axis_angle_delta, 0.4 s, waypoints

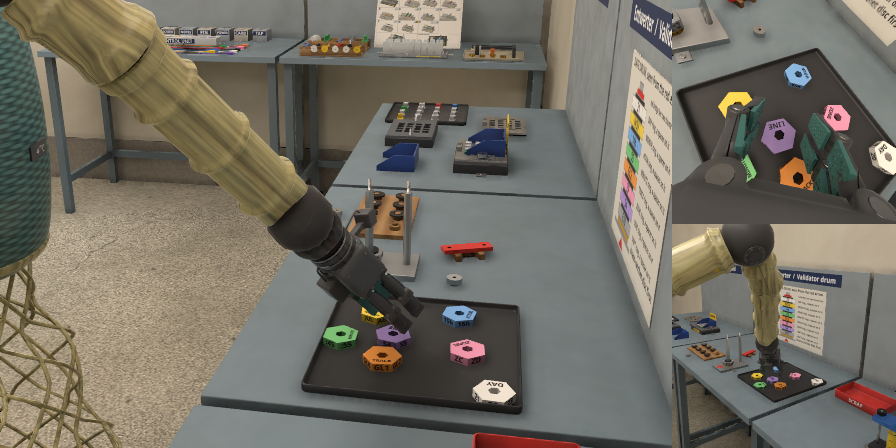R 803 -215 63, 52 42 -74, 63 -78 1, 59. Base. Camera 799 -1257 591, -7 93 -36, 100 7 -1

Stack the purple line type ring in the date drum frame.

position: 0.8 0.4 -1.7; rotation: 0.00 0.05 -1.00 0.5; gripper: 6.0
base: 0.0 0.0 0.0
